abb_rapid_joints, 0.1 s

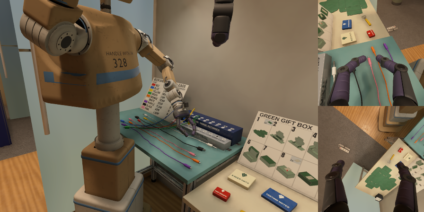R joints 151 5 146 70 59 76 116, 417 -397 1372, 0 0 -100, 0 100 0, 126, tips 0 -74 146, 0 74 147. L joints 37 62 -92 116 3 -19 142, 343 189 951, 50 -57 -65, -75 -67 1, 22, tips 0 20 146, 0 -19 147. Torso joints 670. Base. Camera 413 -678 1352, -25 92 -29, 96 27 3
T_ROB_R: MoveAbsJ [150.7,5.2,146.1,70.0,59.0,75.8,116.0], vmax, fine, tool0;
T_ROB_R: g_MoveTo 126.1;
T_ROB_R: Set_thumb [0.0,-74.4,146.1];
T_ROB_R: Set_index [0.0,73.6,146.7];
T_ROB_L: MoveAbsJ [37.2,61.6,-92.4,115.5,3.3,-18.9,142.5], vmax, fine, tool0;
T_ROB_L: g_MoveTo 22.5;
T_ROB_L: Set_thumb [0.0,20.1,146.2];
T_ROB_L: Set_index [0.0,-19.0,146.6];
Set_torso [670.3];
Set_base [0.0,0.0,0.0];

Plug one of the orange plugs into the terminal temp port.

T_ROB_R: MoveAbsJ [150.7,5.1,146.1,70.0,59.0,75.7,115.9], vmax, fine, tool0;
T_ROB_L: MoveAbsJ [22.2,51.0,-92.3,111.3,30.6,-26.6,130.8], vmax, fine, tool0;
T_ROB_L: Set_thumb [0.0,20.7,146.0];
